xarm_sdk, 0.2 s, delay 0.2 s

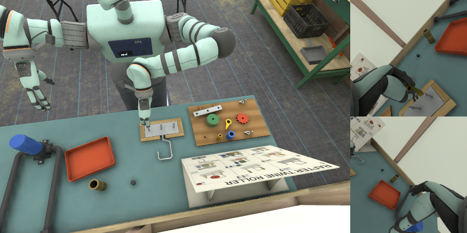R 449 -256 1096, 0 0 -100, 100 0 0, 81, tips 13 -10 103, 18 89 104, 3 90 105. L 507 29 937, 0 0 -100, -100 0 0, 7, tips 12 -30 104, 20 -48 105, 5 -51 105. Base. Camera 821 86 1545, -46 9 -88, 16 99 2
right.set_servo_cartesian([448.9, -255.8, 1095.9, -179.9, 0.0, 90.0])
right.set_gripper_position(850)
right.move_thumb(12.6, -10.3, 103.3)
right.move_index(17.8, 89.0, 104.3)
right.move_middle(3.4, 89.6, 105.3)
left.set_servo_cartesian([506.6, 29.3, 937.2, 179.9, 0.2, -90.1])
left.set_gripper_position(79)
left.move_thumb(12.2, -29.5, 104.3)
left.move_index(19.9, -48.0, 105.0)
left.move_middle(4.9, -51.2, 104.9)
base.move(0.0, 0.0, 0.0)

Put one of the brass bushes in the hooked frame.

right.set_servo_cartesian([448.8, -256.0, 1095.8, -179.9, 0.1, 90.0])
left.set_servo_cartesian([505.7, 27.7, 924.8, 179.9, 0.1, -90.1])
left.set_gripper_position(0)
left.move_thumb(12.8, -39.4, 101.3)
left.move_index(19.1, -44.3, 103.8)
left.move_middle(4.8, -46.2, 103.0)
base.move(0.1, 0.0, 0.0)
